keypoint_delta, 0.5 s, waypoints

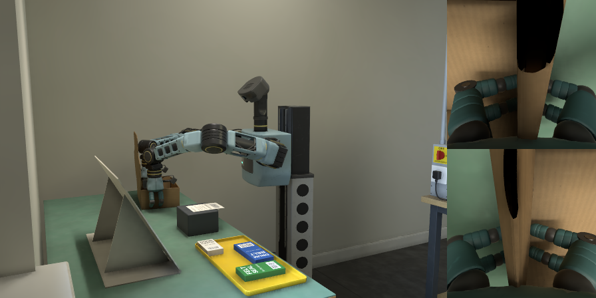R -349 449 1822, 0 100 0, 28 1 -96, 14, tips 19 -14 106, 19 16 107, -19 16 107, -19 -14 105. L -284 456 1608, -1 100 1, 28 1 -96, 2, tips 19 13 107, 19 -6 107, -19 -6 107, -19 12 107. Base. Camera 456, 0 13 99, 100 1 0

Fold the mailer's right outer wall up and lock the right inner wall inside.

R498518509507500472499498499t500506493i500487489m500487490r500511491 L502504499499500502502501493t500487488i500517481m500518480r500481482 B500500500
